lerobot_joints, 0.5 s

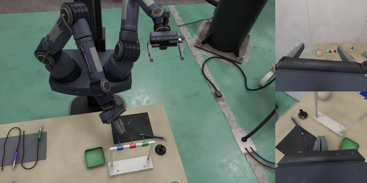R joints -73 53 -42 103 75 11 107, 478 157 99, 55 40 -73, 70 -70 14, 2. L joints 11 -49 -7 129 40 21 111, 327 333 412, 100 0 -9, -1 -100 -8, 110. Torso joints 487. Camera 954 116 1054, -58 11 -80, 8 99 8
{"right_j1.pos": -73.1, "right_j2.pos": 53.1, "right_j3.pos": -41.7, "right_j4.pos": 103.1, "right_j5.pos": 75.4, "right_j6.pos": 11.1, "right_j7.pos": 107.0, "right_grip.pos": 2, "left_j1.pos": 11.3, "left_j2.pos": -49.0, "left_j3.pos": -6.6, "left_j4.pos": 128.9, "left_j5.pos": 40.0, "left_j6.pos": 20.7, "left_j7.pos": 110.6, "left_grip.pos": 100, "t1.pos": 487.0}

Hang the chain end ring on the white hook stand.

{"right_j1.pos": -66.1, "right_j2.pos": 50.4, "right_j3.pos": -21.5, "right_j4.pos": 104.1, "right_j5.pos": 62.8, "right_j6.pos": -19.4, "right_j7.pos": 124.2, "right_grip.pos": 3, "left_j1.pos": 11.4, "left_j2.pos": -49.0, "left_j3.pos": -6.6, "left_j4.pos": 128.8, "left_j5.pos": 40.0, "left_j6.pos": 20.8, "left_j7.pos": 110.7, "left_grip.pos": 100, "t1.pos": 486.4}
